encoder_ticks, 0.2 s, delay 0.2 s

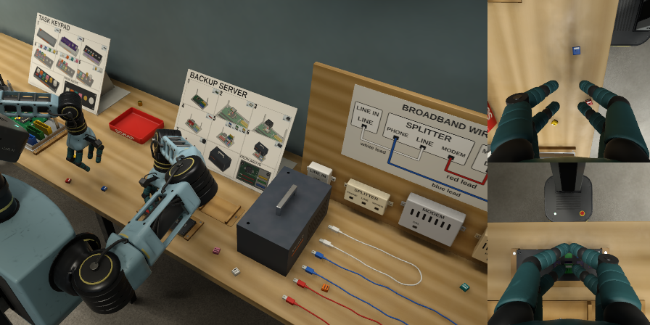R joints 97 4 -118 68 -52 80 143, 435 0 858, -38 0 -93, 0 100 0, 0, tips 19 -6 130, 19 7 131, -19 12 131, -19 -13 131. L joints 109 65 -120 109 -87 76 -139, 449 303 886, 0 0 -100, -100 0 0, 29, tips 19 22 131, 19 -23 131, -19 -22 131, -19 22 131. Torso joints 662. Base. Camera -162 -695 1872, 61 40 -69, 54 -84 0
3155,2091,700,2820,1451,2957,3679,0,19,-6,130,19,7,131,-19,12,131,-19,-13,131,3286,2790,686,3287,1059,2908,468,29,19,22,131,19,-23,131,-19,-22,131,-19,22,131,662,0,0,2048

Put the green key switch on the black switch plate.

3150,2092,697,2821,1447,2948,3679,0,19,-3,129,19,4,129,-19,8,129,-19,-8,129,3286,2790,686,3287,1059,2907,467,29,18,23,132,19,-22,131,-19,-23,131,-19,22,131,662,0,0,2048
